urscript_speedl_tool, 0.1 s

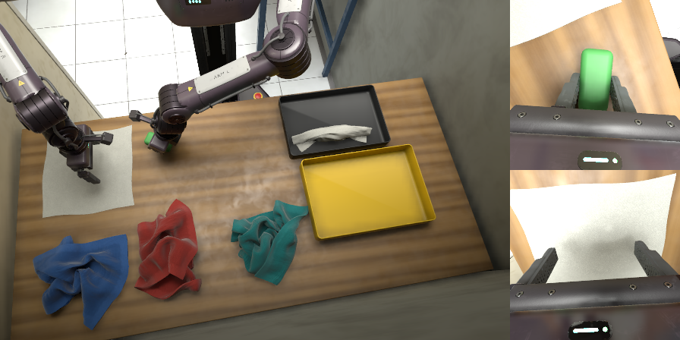R -423 941 350, 0 100 0, 15 0 -99, 110. L -260 994 435, -35 93 13, 34 0 94, 42. Base. Camera 1012, 3 94 33, 100 -3 0

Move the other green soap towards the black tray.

speedl(in_tool([0.002, -0.003, 0.006, 0.00, 0.00, 0.00]), a=5) # right
rq_move(0) # right
speedl(in_tool([0.012, -0.001, -0.033, 0.00, 0.00, 0.00]), a=5) # left
rq_move(170) # left
set_base([0.000, 0.000, 0.00])
